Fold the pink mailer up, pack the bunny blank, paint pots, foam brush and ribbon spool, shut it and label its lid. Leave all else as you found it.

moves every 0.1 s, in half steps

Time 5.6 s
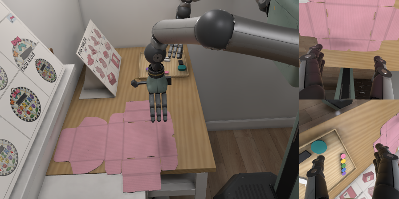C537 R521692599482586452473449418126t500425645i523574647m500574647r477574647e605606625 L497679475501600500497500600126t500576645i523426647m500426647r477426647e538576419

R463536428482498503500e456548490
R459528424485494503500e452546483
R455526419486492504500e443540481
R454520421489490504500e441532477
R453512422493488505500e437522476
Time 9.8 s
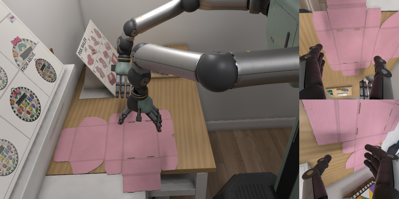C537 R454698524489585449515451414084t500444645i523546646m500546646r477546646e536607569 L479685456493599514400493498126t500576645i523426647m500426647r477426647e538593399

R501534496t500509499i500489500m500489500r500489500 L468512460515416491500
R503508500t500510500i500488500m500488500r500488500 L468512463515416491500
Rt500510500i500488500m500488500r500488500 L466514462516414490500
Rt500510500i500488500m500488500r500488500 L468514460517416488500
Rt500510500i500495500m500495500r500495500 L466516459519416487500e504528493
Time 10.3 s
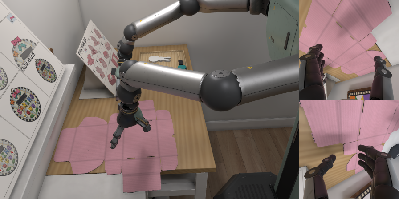C537 R453701524489585449515451414057t500456645i523531647m500531647r477531647e535610568 L470688447489597521428507431126t500576645i523426647m500426647r477426647e539602393

Rt500510500i500495500m500495500r500495500 L466516462519416487500
Rt500511500i500498500m500498500r500498500 L466514459519416487500
Rt500505500i500499500m500499500r500499500 L469518462517420488500
Rt500508498i500495499m500495499r500495499 L479534472514438493500
Rt500501500i500499500m500499500r500499500 L487548484509462495500
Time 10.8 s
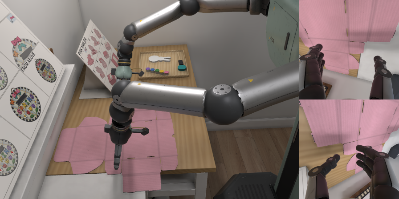C537 R453701524489585449515451414039t500468644i523525646m500525646r477525646e535610568 L461696437482595526497526403126t500576645i523426647m500426647r477426647e541611390

Rt500504500 L495534493504482498500
Rt500503500i500499500m500499500r500499500
Rt500514497i500494499m500494499r500494499
Rt500501500i500501500m500501500r500501500
Rt500500501
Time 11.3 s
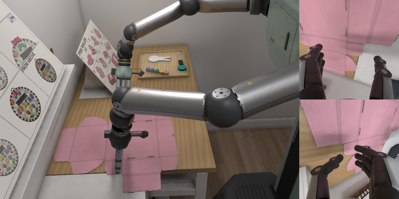C537 R453701524489585449515451414030t500475644i523523646m500523646r477523646e535610568 L460699436481595526502527404126t500576645i523426647m500426647r477426647e541614390

hold
R504500501
L506496499
R504498501
hold
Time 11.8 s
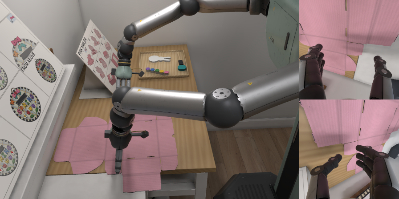C537 R453701524489585449515451414036t500472645i523526646m500526646r477526646e536610568 L460699436481595526502527404126t500576645i523426647m500426647r477426647e541614390

hold
R497524500 L500528497
R491550498500502500500 L499558494500502500500
R493556496 L499564494
R497544497 L501550496
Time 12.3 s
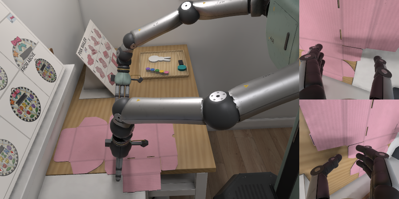C537 R451711524489585449514451414036t500472645i523526646m500526646r477526646e534617560 L459710435482595526501527404126t500576645i523426647m500426647r477426647e541618394

R507532498 L508534499
R516520500 L514520499
R524510502 L521508499
R536508501 L530506501
R548506501501502498500t500496501 L542506503501500498500
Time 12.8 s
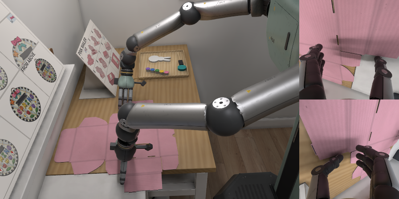C537 R455715524487585449515451414032t500476644i523526646m500526646r477526646e536619563 L464714436481595525500526403126t500577644i523426647m500426647r477426647e542621391

R560506503 L553504502501502498500
R567504503500502497500t500494501e529490568 L560504500t500498501
R573504503500504497500t500493502e533490566 L560504500504502498500
R574504501t500492502 L561504501
R571504502498502499500t500492502 L563504502504502498500e523504462
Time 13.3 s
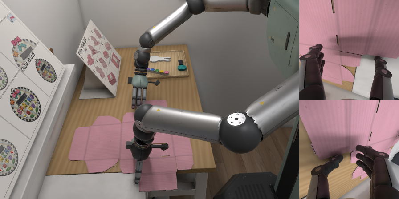C537 R472714525486586450513452413033t500475644i523526646m500526646r477526646e544615584 L479714436482595526498526403126t500577644i523426647m500426647r477426647e549623378

R570506503498502499500t500491502 L560504503t500497501
R567506503500504497500 L556504502
R556506502t500491502 L546504501503502497500
R541506500t500491502 L531502500t500497501
R526506500t500491502 L516500500
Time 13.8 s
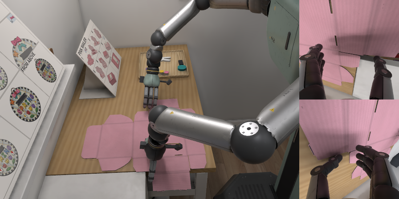C537 R484714525485586450511452413034t500473644i523526646m500526646r477526646e552615595 L490715437483595527497527404126t500574645i523426647m500426647r477426647e555624370

Rt500491502 Lt500499501
hold
R509508502t500491502
Lt500501500
hold
Lt500501499
Rt500491502 L500500500
hold
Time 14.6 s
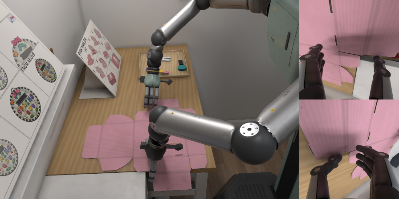C537 R485714525485586450511451413035t500473645i523526646m500526646r477526646e553615595 L490715437483595527497527404126t500575645i523426647m500426647r477426647e555624370

Lt500501499
hold
hold
Lt500501500 B496500500
B485500500
B469501500
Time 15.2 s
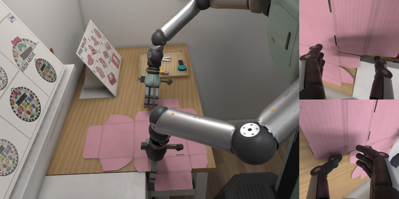C537 R486714525485586450511451413035t500473645i523526646m500526646r477526646e555614596 L492716437484595527497527404126t500576645i523426647m500426647r477426647e558624370

B456501500
B447501500
Rt500489502 B448501500
Rt500491502 B453501500
B465501500
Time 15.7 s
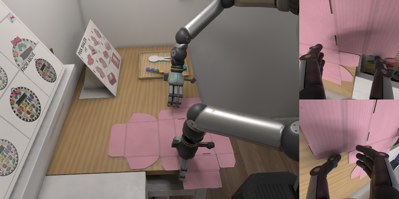C537 R515713526485585450511452413038t500470645i523526646m500526646r477526646e582615596 L520714437483595527497527404126t500576645i523426647m500426647r477426647e584624370

Rt500494501 Lt500499500 B480500501
Rt500495501
Rt500496501 L497502500500500500500
hold
L503498500
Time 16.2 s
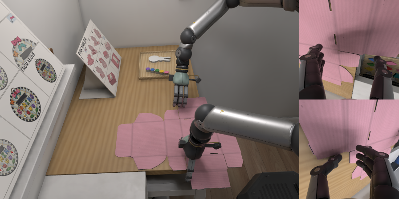C537 R519714527486586451510452413035t500473645i523526646m500526646r477526646e586614596 L524715437483595527497527404126t500575645i523426647m500426647r477426647e589624371

Rt500493502
hold
hold
hold
R501476498502498501500 L499478502500502500500
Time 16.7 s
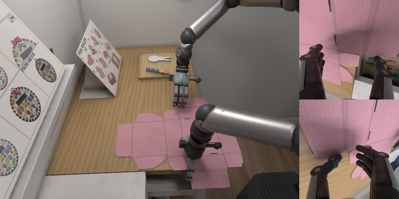C537 R519714526486586451511452413036t500471645i523526646m500526646r477526646e586614596 L524714437483595527497527404126t500575645i523426647m500426647r477426647e589624370

R509456495505492504500 L498460506497506500500
R537456486511478515500t500499500 L500462516493518499500
R572472479519464521500t500504499 L507480529487532497500
R588478474525456526500 L509488539484540497500
R594484474527452527500t500504499e508470512 L508494543481544498500
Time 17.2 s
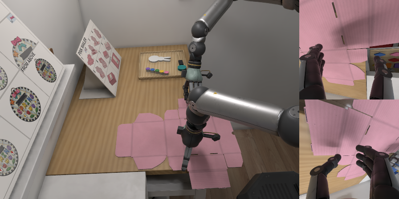C537 R534705522483591461543472414038t500470646i523526646m500526646r477526646e590608601 L525708444491597521472518406126t500575645i523426647m500426647r477426647e583619377

R595486472527450527500 L508496543481546498500
R594486468530450527500 L510494545481546498500
R587488463531452525500 L511494543481546498500e468476577
R581490455532450524500 L513498544481546498500e468468583
R570492449532450521500 L509500539483542499500e471460580
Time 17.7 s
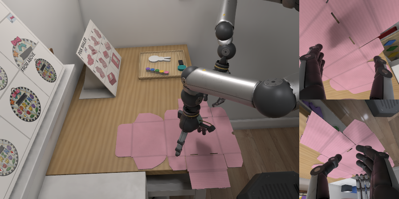C537 R557702512474594478581508442036t500472645i523526646m500526646r477526646e586602597 L527707456499600506434504425126t500575645i523426647m500426647r477426647e573612396

R564496444534450518500 L509508530486536499500e476464573
R555496436537452518500 L506518518490522500500e488484552
R548498433539452516500 L503526505497508500500e496508527
R546500429537452515500 L504520498e498512512
R543500432535456514500
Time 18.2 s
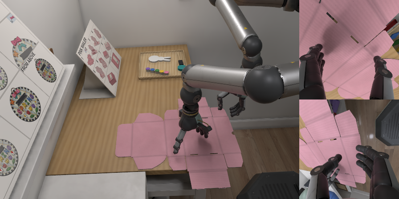C537 R571702495465594496594534492036t500472645i523526646m500526646r477526646e566598557 L528712459500600500424500435126t500575645i523426647m500426647r477426647e570609407

R527500460522474511500 L503498500
R513500487
R503500503
R500498503500500500500
R502498501
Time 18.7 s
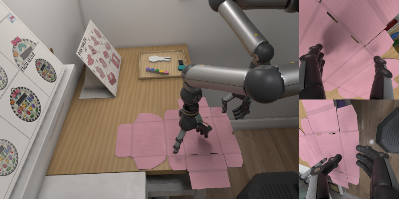C537 R573702492462593499593538501036t500472645i523526646m500526646r477526646e564598542 L528712460500600500424500435126t500575645i523426647m500426647r477426647e570609407

R504504498 L503500500
R507524498501498506500e498510477 L504512501
R511544499501496514500e499518442 L505524507500498500500
R511550499499498517500e503520427 L505528507500496500500
R508548499499498517500e507532435 L505528507
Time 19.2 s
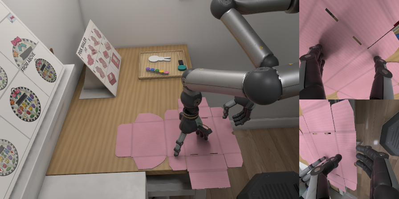C537 R574710491455589499589545503036t500472645i523526646m500526646r477526646e564601531 L528716460500600500425500433126t500575645i523426647m500426647r477426647e570612409

R504544498499498514500 L506524505499498502500
R498536499500498510500 L503518503
R487528500 L503524503
R477516499500500503500 L503526503
R474498500499500502500
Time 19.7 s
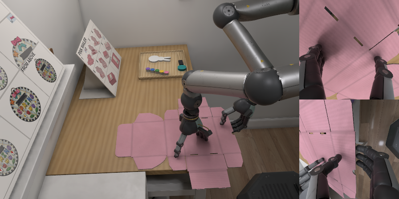C537 R571719491447585498585553504036t500472645i523526646m500526646r477526646e566609525 L528718461500600501426501433126t500576644i523425646m500425646r477425646e570613410

R473480501496498499500 Li500501501
R476460504494496498500 Lt500499501m500501501r500501501
R478446508493496496500 Li500502501m500502501
R470442509489494494500i500499500m500499500e497452604 Lr500502501
R454444509488492493500i500498500m500498500e507458633 L506526502t500499501
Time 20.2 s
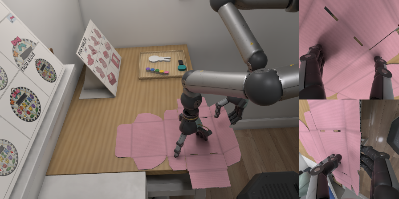C537 R564708492450586490586550503039t500472645i523528647m500529647r477529647e564599541 L528718461500600501426501433126t500576645i523425646m500425646r477425647e570613411

R440456510489494488500m500497500r500496500e518460626
R431470508490494484500i500496500m500496500
R427486504491494482500m500495499r500494499 Li500502501
R434496505491496485500i500495499m500495499 Lt500498501i500502501
R481504513492496491500m500495499r500495499 Lm500502501
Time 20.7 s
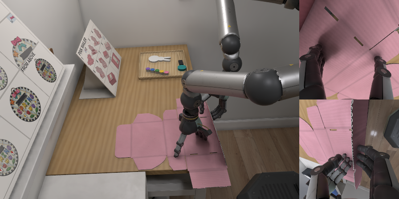C537 R548703493463591481592538504037t500472645i523529647m500527647r477525646e569593566 L528718461500600501427501432126t500577645i523426646m500426647r477426647e570614410

R530510520491496495500i500494499m500495499e520520555
R552518528488496493500i500494499r500501500e530542577 Li500503501
R550526534485494490500r500502500e548560599 Lt500497501
R541530542480494486500m500499500r500503501
R530530545479494485500i500502500r500502500e574548605
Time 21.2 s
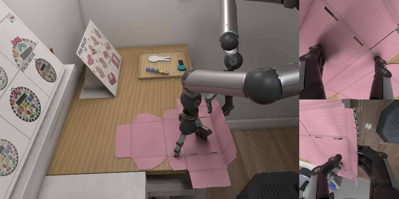C537 R559708501471591469595531503034t500472645i523523646m500523646r477525647e579603588 L528718461500600501427501432126t500576645i523425646m500426647r477426647e570613411

R521528551477492484500m500502500r500501500e582542596 Lr500502500
R510522557474494481500
R500516560474494481500i500502500m500503500 Lt500496502
R497516557477494481500
R499510533486496489500
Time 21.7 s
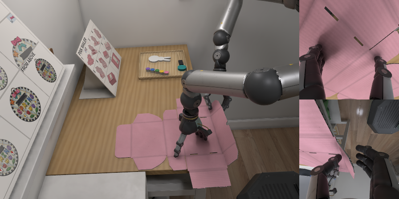C537 R562714516489585448599516504036t500472645i523526646m500526646r477526647e598609608 L528718461500600501427501432126t500577645i523426646m500426647r477426646e570614410

R500502510 L507526498499502502500r500501501
Li500503502
R500500497 Lt500495502
hold
hold
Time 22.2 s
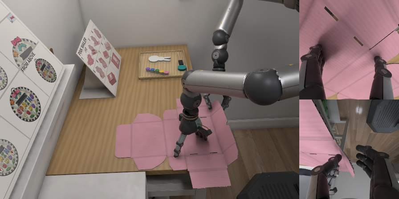C537 R562714518490584447599514504037t500472645i523526646m500526646r477526647e599609609 L528718461500600501427501432126t500576645i523425647m500426647r477426646e570614410

R498500499 Li500504501
R497502497
Lm500503501
R498500499
Lt500494503
Lr500502501
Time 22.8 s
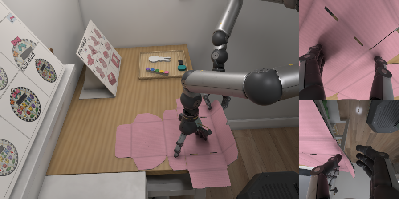C537 R562715518490584447599514504037t500472645i523526646m500526646r477526647e599609609 L528718461500600501427501432126t500577645i523426646m500426646r477426646e570614410

R495498506495500493500 Li500504502
R485494524484496484500 Lr500501501
R475492534477494481500
R466490529477496481500
R459490518482496488500 Lt500494502
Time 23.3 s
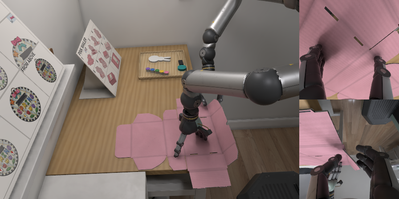C537 R556713524503575434600501506037t500472645i523526646m500526646r477527647e600610609 L528718461500600501427501432126t500576645i523426647m500426646r477426647e570614410

R453490500488498495500
R450488485493500499500 Li500505502
R455484470496498502500r500497500
R466484459498494506500
R479486449497488513500r500496500e468496473
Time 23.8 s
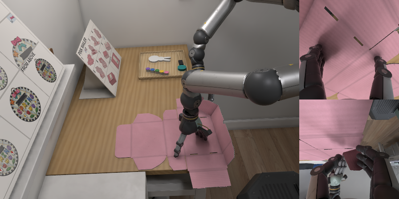C537 R545709517505571429599504511037t500472645i523526646m500526646r477528647e593611604 L528718461500600501427501432126t500576645i523426647m500426646r477426647e570614410

R492488447498482519500 Lt500493503
R501490449502478523500r500497499
R505494453507476524500r500497499
R508496455511476525500
R508498465513482519500r500499500
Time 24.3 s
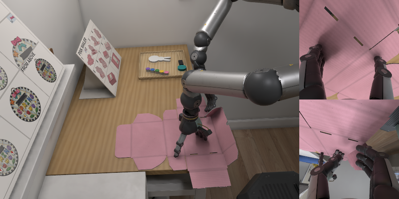C537 R545707506505574433593522531037t500472645i523526646m500526646r477524646e587608597 L528718461500600501427501432126t500576645i523425647m500426646r477426647e570614410

R506500484508490509500r500501500
Li500506502r500502501
hold
Rr500502501 Lt500493503r500502500
Rr500503501
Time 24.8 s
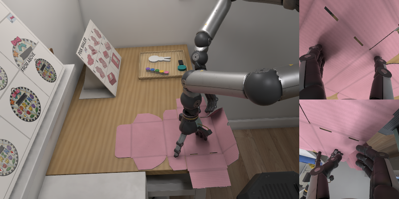C537 R546707504504577436590524535037t500472645i523526646m500526646r477524646e585607596 L528718461500600501427501432126t500576645i523426646m500426646r477426647e570614410

Lt500492503
Rr500503501
hold
R502502510499506494500 L507522498m500503502r500502501
R507504539500522482500 L504508498
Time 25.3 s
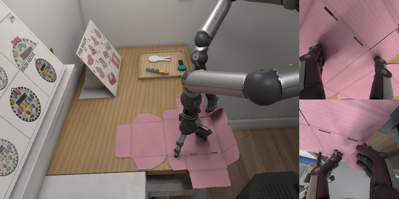C537 R546707506505576436593521531037t500472645i523526646m500526646r477526647e586607597 L528718461500600501427501432126t500576645i523426646m500426647r477426646e570613410

R508506566499534470500r500502500 L506494499500500500500i500507502
R508504572498538467500 L513486500500498500500i500506502
R503500562498538467500r500501500 L521484499500496500500i500503501r500500501
R495496550500538469500r500499500 L530486499502494501500t500500499i500496499m500499499r500499500
R481492536501538467500 L537492496500492503500t500505498m500498498
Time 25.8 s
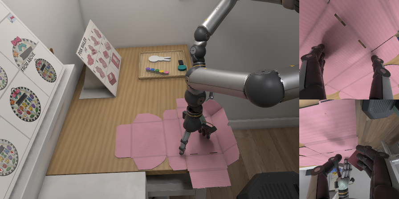C537 R546708523504574433599491496037t500472645i523526646m500526646r477527647e596609606 L533715462500600501429501429123t500569647i523430648m500428648r477426647e571612406

R467486522500538469500e494498495 L539498496499490502500t500506498i500495499
R456484513500540469500 L537502496498490499500i500497499m500498499
R450480508503540468500 L527508499t500503499
R452480505503538468500 L518514500500496500500
R451480503501538470500 L511522499
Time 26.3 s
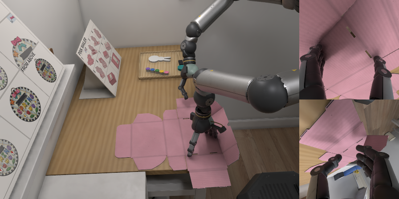C537 R533703526501574433584462460037t500472645i523526646m500526646r477526647e593609604 L540718462500600500434500425126t500575645i523426647m500426646r477426647e572614403

R452482502499538470500 L505522497500500503500
R452488499497538469500 L505512497500500510500
R452496499496538471500 L507510498497500516500
R451502496493538471500 L507508498496500517500i500502501
R451508493491538470500 L507508498495500519500
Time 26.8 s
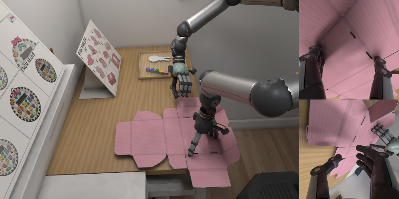C537 R519702526498571429550439438037t500472645i523526646m500526646r477526647e588613598 L540717461490600501435494425126t500575645i523425646m500425646r477426647e572614400

R452512492490538471500 L507508498496500520500
R456516490490534474500 L507508498495500522500i500503501m500502501r500501500
R466522490491528480500 L507508498495500522500
R476528491493520486500 L507508498495498519500
R490534490497510495500
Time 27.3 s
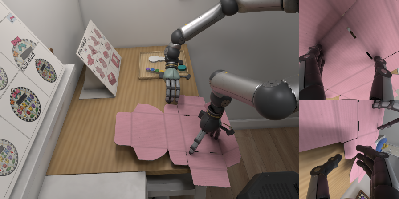C537 R510707524493566425520427434037t500472645i523526646m500526646r477526647e584621591 L541716462477597501436485425126t500576645i523425646m500426646r477426646e573614396

R497534485
R502520473 Li500503502
R504508464
R504502457500500500500
R505500460
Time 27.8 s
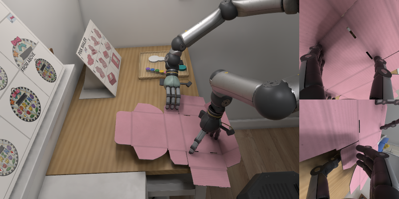C537 R510712515492565425519427435037t500472645i523526646m500526646r477526647e582626587 L541716462476597500436485425126t500576645i523425647m500426647r477426646e573614396

hold
hold
R501498498 Li500504501m500502501
hold
R501498498501500498500 L500514497496500502500r500500501
R500498500503500497500 L498516496497500495500
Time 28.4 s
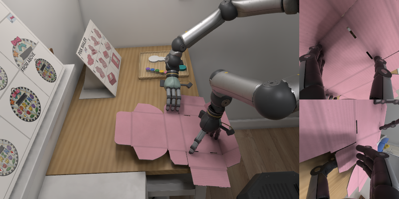C537 R510712514493566425519427434037t500472645i523526646m500526646r477526647e582626586 L541716462477597500436485425126t500576645i523426646m500426647r477426647e573614396

R498496499504500495500 L498518496496500489500t500499501
R498496499505502494500 L497518497496500486500i500504502
R498496499505502494500 L498518496496500486500
R497494500507500495500t500501500 L498518496497500487500
R498494499508500494500 L500518497496500489500t500499500
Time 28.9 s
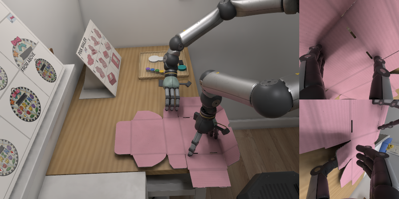C537 R509711514495569428514429431037t500472645i523526646m500526646r477526647e580624584 L540717462492600502434496425126t500576645i523425646m500426647r477426647e573615399

R497494495513500487500 L500520497496500489500i500505502r500500499
R495488491520500485500 L501522498498500490500
R494482482524502486500e464460452 L503524497497500495500t500499500r500501499
R497476472526502490500t500502499e467458455 L504526495
R499470460527500496500 L504528495t500497501
